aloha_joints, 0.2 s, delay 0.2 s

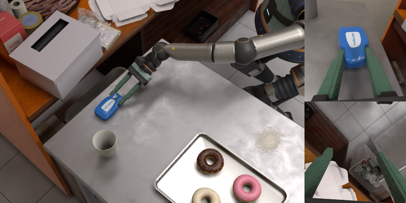R joints 138 19 -98 87 -46 100 -111, 358 -54 198, 0 0 -100, 0 100 0, 80. L joints 98 22 -120 47 44 -53 -78, 766 370 24, 74 53 -41, 64 -74 21, 35. Torso joints 125. Camera 644 1178 1225, 0 -55 -84, -100 6 -4
[1.707, 0.386, -2.094, 0.818, 0.776, -0.918, -1.355, 0.44, 2.400, 0.326, -1.710, 1.510, -0.794, 1.754, -1.940, 1.00, 0.125]

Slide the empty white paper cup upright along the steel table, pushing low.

[1.665, 0.502, -2.051, 0.721, 0.778, -0.625, -1.444, 0.43, 2.400, 0.327, -1.710, 1.510, -0.795, 1.754, -1.941, 1.00, 0.125]
